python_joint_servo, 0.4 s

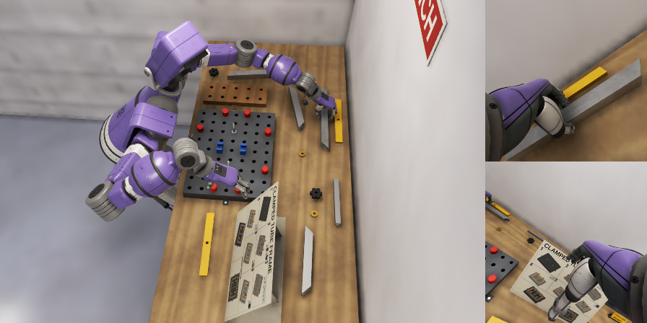R joints 92 108 -27 125 -76 82 -155, 346 -381 367, 0 0 -100, 100 0 0, 96, tips 15 -12 123, 21 106 124, 4 106 125, -13 107 122. L joints 98 35 -82 59 57 -46 35, 701 238 21, 0 0 -100, -100 0 0, 24, tips 15 -26 124, 24 -65 125, 6 -65 125, -10 -40 62. Torso joints 405. Base. Camera 491 -1074 1529, -8 56 -82, 99 10 -2
right.servo_j([1.608, 1.893, -0.476, 2.178, -1.324, 1.423, -2.703])
right.gripper.move(0.096)
right.move_thumb(0.015, -0.012, 0.123)
right.move_index(0.021, 0.106, 0.124)
right.move_middle(0.004, 0.106, 0.125)
right.move_ring(-0.013, 0.107, 0.122)
left.servo_j([1.717, 0.606, -1.432, 1.038, 0.998, -0.802, 0.610])
left.gripper.move(0.024)
left.move_thumb(0.015, -0.026, 0.124)
left.move_index(0.024, -0.065, 0.125)
left.move_middle(0.006, -0.065, 0.125)
left.move_ring(-0.010, -0.040, 0.062)
torso.move(0.405)
base.move(0.000, 0.000, 0.000)

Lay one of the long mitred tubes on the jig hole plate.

right.servo_j([1.613, 1.899, -0.482, 2.179, -1.320, 1.420, -2.706])
left.servo_j([1.748, 0.652, -1.420, 1.151, 0.978, -0.874, 0.659])
left.gripper.move(0.009)
left.move_thumb(0.018, -0.057, 0.112)
left.move_index(0.022, -0.050, 0.120)
left.move_middle(0.005, -0.051, 0.119)
left.move_ring(-0.010, -0.040, 0.058)
